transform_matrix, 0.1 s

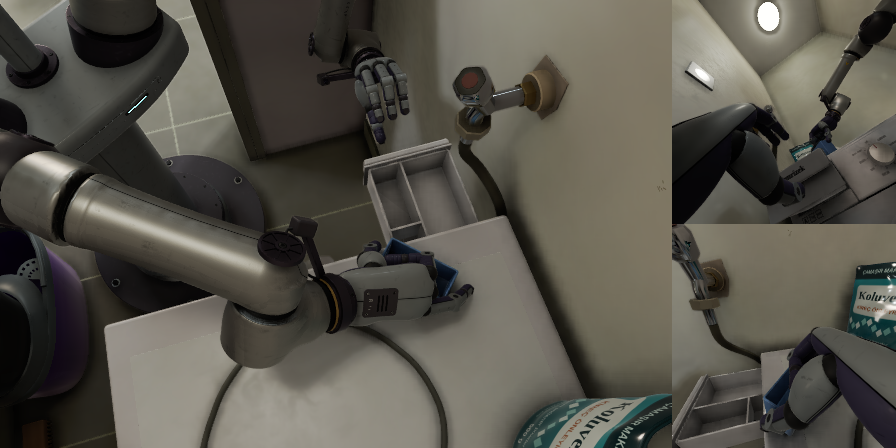R 694 147 892, -19 62 -76, 87 47 16, 12, tips 16 0 137, 22 31 83, 6 27 83, -19 130 130. L 505 319 808, 80 -58 -12, -10 8 -99, 69, tips 17 -9 136, 26 -94 138, 5 -95 138, -16 -95 134. Camera 766 -64 1538, -26 25 -93, 74 67 -2
right matrix: -0.458 0.869 -0.189 0.694 0.631 0.467 0.619 0.147 0.626 0.164 -0.762 0.892; gripper: 0.012; thumb: 0.016 0.000 0.137; index: 0.022 0.031 0.083; middle: 0.006 0.027 0.083; ring: -0.019 0.130 0.130
left matrix: -0.586 -0.096 0.804 0.505 -0.810 0.078 -0.581 0.319 -0.007 -0.992 -0.124 0.808; gripper: 0.069; thumb: 0.017 -0.009 0.136; index: 0.026 -0.094 0.138; middle: 0.005 -0.095 0.138; ring: -0.016 -0.095 0.134

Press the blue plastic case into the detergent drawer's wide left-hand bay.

right matrix: -0.458 0.869 -0.189 0.694 0.631 0.467 0.619 0.147 0.626 0.164 -0.762 0.891; gripper: 0.000; thumb: 0.016 0.015 0.137; middle: 0.005 0.027 0.083; ring: -0.018 0.120 0.134
left thumb: 0.017 -0.009 0.137
